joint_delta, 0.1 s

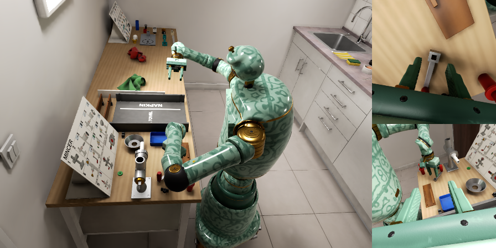R joints 49 68 -21 106 -68 95 -87, 426 -243 1123, -5 94 -34, 100 5 0, 50. L joints 90 38 -99 125 -135 99 -67, 376 129 862, 0 0 -100, -82 57 0, 44. Torso joints 285. Base. Camera 318 942 1811, 1 -76 -65, -99 -9 8

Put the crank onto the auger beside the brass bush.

L494499497494498494498500 B500500500
